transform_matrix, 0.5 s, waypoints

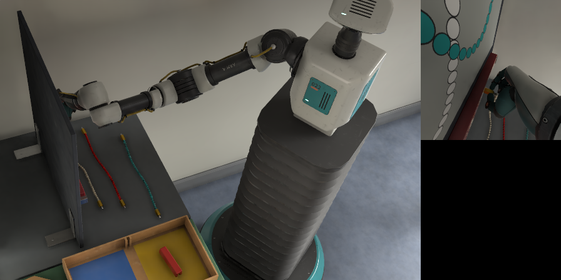R 471 -670 213, 40 -14 -91, -50 -86 -8, 2, tips 15 34 107, 18 57 108, 6 45 63, -10 43 56, -22 42 51. Base. Camera 1317 264 1681, -58 -27 -77, -56 82 13
matrix: 0.770 -0.498 0.398 0.471 -0.483 -0.864 -0.145 -0.670 0.416 -0.081 -0.906 0.213; gripper: 0.002; thumb: 0.015 0.034 0.107; index: 0.018 0.057 0.108; middle: 0.006 0.045 0.063; ring: -0.010 0.043 0.056; little: -0.022 0.042 0.051
base: 0.000 0.000 0.000

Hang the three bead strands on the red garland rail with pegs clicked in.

matrix: 0.770 -0.498 0.400 0.458 -0.483 -0.864 -0.146 -0.663 0.418 -0.081 -0.905 0.229; gripper: 0.017; thumb: 0.016 0.026 0.106; index: 0.017 0.069 0.108; middle: 0.006 0.045 0.069; ring: -0.010 0.040 0.059; little: -0.021 0.039 0.054
